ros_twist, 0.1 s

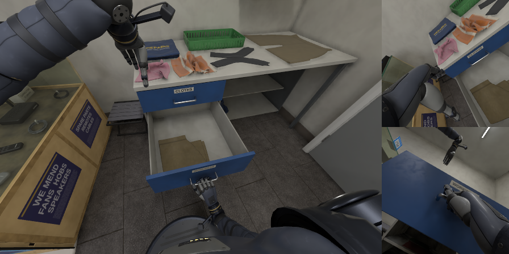R 379 -121 41, 95 23 -19, 18 6 98, 0, tips 55 100 78, 23 64 92, 5 55 80, -12 55 76, -31 62 85. L 583 22 565, 0 0 -100, -100 0 0, 96, tips 15 12 123, 21 -106 124, 4 -106 125, -13 -107 122, -28 -104 102. Base. Head -14 49. Camera 126 -19 791, 64 -16 -75, -25 -97 0

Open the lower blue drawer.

right_twist: {linear: {x: 0.002, y: -0.004, z: -0.002}, angular: {x: 0.00, y: 0.00, z: 0.00}}
right_gripper: {position: 0.000}
right_thumb: {thumb_x: 0.000, thumb_y: 0.000, thumb_z: 0.000}
right_index: {index_x: 0.000, index_y: 0.000, index_z: 0.000}
right_middle: {middle_x: 0.000, middle_y: 0.000, middle_z: 0.000}
right_ring: {ring_x: 0.000, ring_y: 0.000, ring_z: 0.000}
right_little: {little_x: 0.000, little_y: 0.000, little_z: 0.000}
left_twist: {linear: {x: 0.000, y: 0.000, z: 0.000}, angular: {x: 0.00, y: 0.00, z: 0.00}}
left_gripper: {position: 0.096}
left_thumb: {thumb_x: 0.000, thumb_y: 0.000, thumb_z: 0.000}
left_index: {index_x: 0.000, index_y: 0.000, index_z: 0.000}
left_middle: {middle_x: 0.000, middle_y: 0.000, middle_z: 0.000}
left_ring: {ring_x: 0.000, ring_y: 0.000, ring_z: 0.000}
left_little: {little_x: 0.000, little_y: 0.000, little_z: 0.000}
cmd_vel: {linear: {x: -0.048, y: 0.000}, angular: {z: 0.00}}
head: {pan: 0.00, tilt: 0.00}
